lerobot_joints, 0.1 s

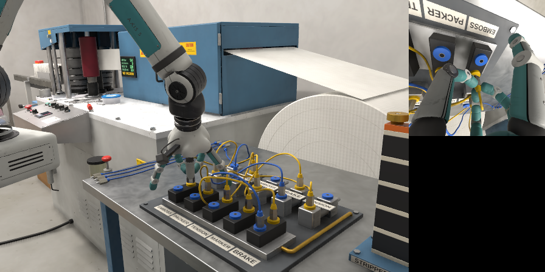R joints 55 23 124 34 37 -117, 378 -305 875, 28 18 -94, 78 53 34, 11, tips 0 -11 129, 90 -30 144, 10 11 131, -10 11 131, -90 -29 145. Torso joints 654. Base. Camera -288 -756 1189, 82 50 -26, 51 -86 -3
{"j1.pos": 54.8, "j2.pos": 23.3, "j3.pos": 123.7, "j4.pos": 33.7, "j5.pos": 37.2, "j6.pos": -116.6, "grip.pos": 7, "thumb_x.pos": 0.0, "thumb_y.pos": -11.4, "thumb_z.pos": 129.3, "index_x.pos": 90.2, "index_y.pos": -29.5, "index_z.pos": 144.5, "middle_x.pos": 10.0, "middle_y.pos": 10.7, "middle_z.pos": 131.4, "ring_x.pos": -10.1, "ring_y.pos": 10.7, "ring_z.pos": 131.5, "little_x.pos": -89.6, "little_y.pos": -29.4, "little_z.pos": 145.0, "t1.pos": 654.1, "forward.pos": 0.0, "left.pos": 0.0, "turn_left.pos": 0.0}

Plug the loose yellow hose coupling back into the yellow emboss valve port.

{"j1.pos": 51.2, "j2.pos": 22.1, "j3.pos": 123.2, "j4.pos": 22.8, "j5.pos": 35.7, "j6.pos": -103.8, "grip.pos": 0, "thumb_x.pos": 0.0, "thumb_y.pos": -6.7, "thumb_z.pos": 126.1, "index_x.pos": 89.4, "index_y.pos": -28.8, "index_z.pos": 145.0, "middle_x.pos": 4.0, "middle_y.pos": 4.7, "middle_z.pos": 126.4, "ring_x.pos": -4.3, "ring_y.pos": 6.1, "ring_z.pos": 126.9, "little_x.pos": -89.5, "little_y.pos": -29.5, "little_z.pos": 145.1, "t1.pos": 654.1, "forward.pos": 0.1, "left.pos": -0.1, "turn_left.pos": 0.0}
